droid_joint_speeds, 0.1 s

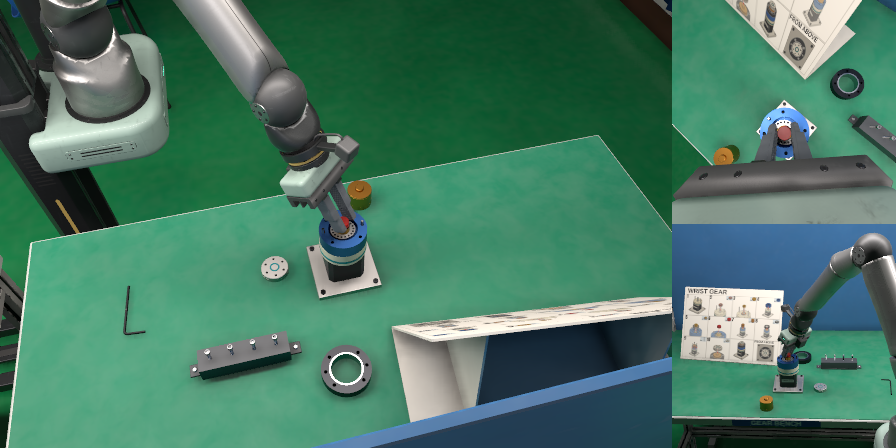R joints 56 29 6 111 1 15 -7, 414 -438 141, 32 -30 -90, -70 -72 -1, 19. Torso joints 522. Camera 291 -962 827, 13 60 -79, 97 -23 -2

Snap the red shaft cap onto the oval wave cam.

[0.00, 0.00, 0.00, 0.00, 0.00, 0.00, 0.00, 1.00, 0.000]
